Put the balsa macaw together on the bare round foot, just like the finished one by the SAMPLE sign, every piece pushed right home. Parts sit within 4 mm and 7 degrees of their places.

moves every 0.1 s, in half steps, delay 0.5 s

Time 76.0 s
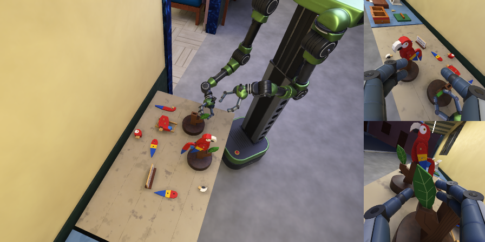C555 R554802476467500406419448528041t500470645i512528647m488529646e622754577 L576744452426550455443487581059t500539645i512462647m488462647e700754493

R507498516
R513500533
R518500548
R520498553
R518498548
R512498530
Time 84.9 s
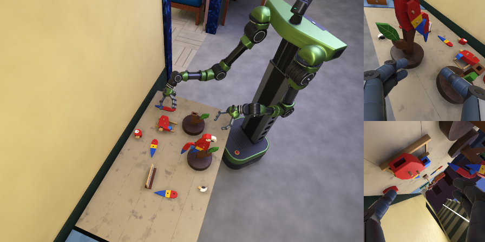C555 R486812501498546411582450472102t500440645i512559647m488559647e585786571 L576792452426550455443487581059t500539645i512462647m488462647e699802493

R491510476532478521500
R493510477533478519500
R491510476533478519500
R492510479532480521500
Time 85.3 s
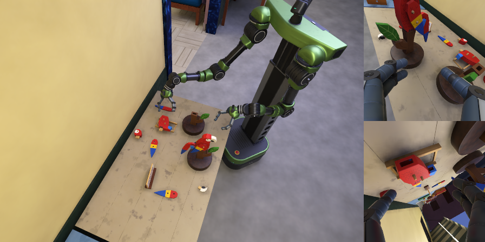C555 R485814497502562421591466476102t500440645i512559647m488559647e581782566 L576792452426550455443487581059t500539645i512462647m488462647e700802493

R493510477532480521500
R493508480528482519500
R496504484524484514500
R496504491517490510500
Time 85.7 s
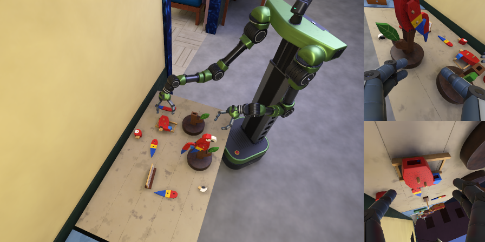C555 R483817494503575433596480482102t500440645i512559647m488559647e577778561 L576792452426550455443487581059t500539645i512462647m488462647e700802493

R499500495
hold
hold
hold
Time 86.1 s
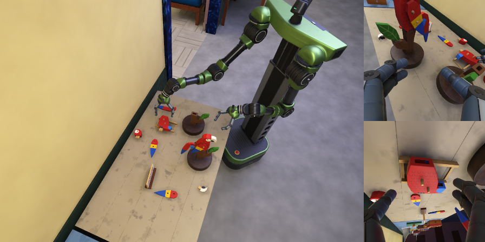C555 R481819490501587451600495493102t500440645i512559647m488559647e576773555 L576792452426550455443487581059t500539645i512462647m488462647e700802493

R504508498500498500500t500505500i500496500m500495500
R502516492
R501530487t500505500i500496500m500495500
R501540482m500498500 L502500501
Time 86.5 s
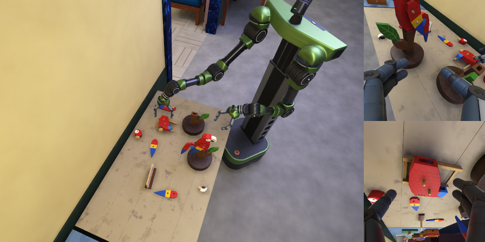C555 R480820489499591458600500498102t500440645i512559647m488559647e575771553 L576792452426550455443487581059t500539645i512462647m488462647e700802493

R502542480t500507500i500495500m500495500
R503540483t500503500i500499500m500498500
R504530486t500499500i500499500m500501500
R502522489m500502500
R502514492t500498500m500501500
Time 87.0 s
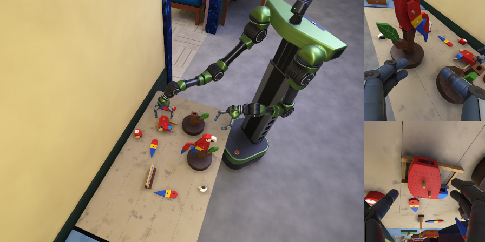C555 R480823487499591458600500498093t500444645i512555647m488554647e574771552 L576792452426550455443487581059t500539645i512462647m488462647e700802493

R502510497
hold
hold
hold
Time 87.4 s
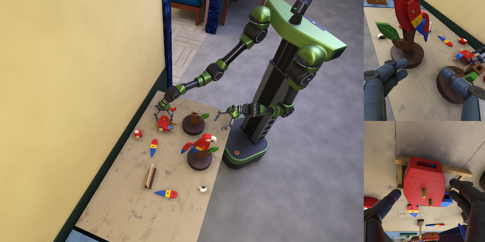C555 R480830484500591458600500498087t500448645i512553647m488552647e573768550 L576792452426550455443487581059t500539645i512462647m488462647e700802493

hold
hold
hold
hold
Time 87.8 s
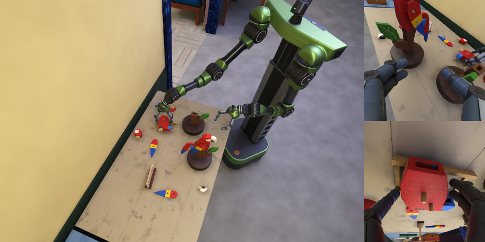C555 R480832483499591458600500498089t500446645i512552647m488553647e572766549 L576792452426550455443487581059t500539645i512462647m488462647e700802494

hold
Rt500505500i500495500m500495500
hold
Rt500505500i500495500m500495500
Rt500505500i500495500m500495500
Rt500505500i500495500m500495500
Rt500505500i500495500m500495500
Rt500500501i500495500m500499500
Rt500502500i500499500m500499500
Rt500507500i500496500m500495500
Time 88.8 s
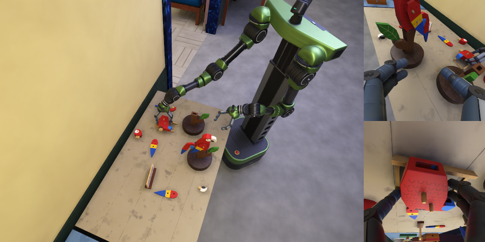C555 R480832483499591458600500498081t500450645i512549647m488549647e572766549 L576792452426550455443487581059t500539645i512462647m488462647e700802494

Rt500512499i500494500m500492500
Rt500513499i500492500m500490500
Ri500491500
Ri500490499m500489499
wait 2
R503490502
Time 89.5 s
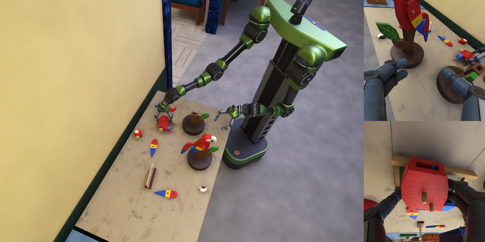C555 R480832483499591458600500498072t500455645i512544647m488545647e572766549 L576792452426550455443487581059t500539645i512462647m488462647e700802494

R502482504
R502462504
R500444507499500502500
R497426510500500504500
R490420513499500509500
R477422512501500519500
R463434511502500529500
